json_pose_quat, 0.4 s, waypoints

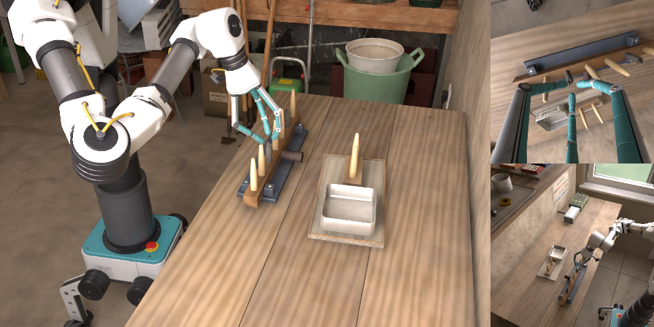R 495 -110 120, 32 10 -94, 73 62 31, 22, tips 0 -18 198, 15 8 198, -15 8 198. Base. Camera 675 -1100 735, -19 80 -57, 98 21 -4
{"arm": {"position": [0.495, -0.110, 0.120], "rotation": [0.125, 0.423, 0.890, 0.115], "gripper": 0.022, "thumb": [0.000, -0.018, 0.198], "index": [0.015, 0.008, 0.198], "middle": [-0.015, 0.008, 0.198]}, "base": [0.000, 0.000, 0.000]}

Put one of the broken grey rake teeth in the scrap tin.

{"arm": {"position": [0.495, -0.110, 0.084], "rotation": [0.126, 0.423, 0.890, 0.115], "gripper": 0.031, "thumb": [0.000, -0.022, 0.199], "index": [0.019, 0.011, 0.200], "middle": [-0.019, 0.011, 0.200]}}
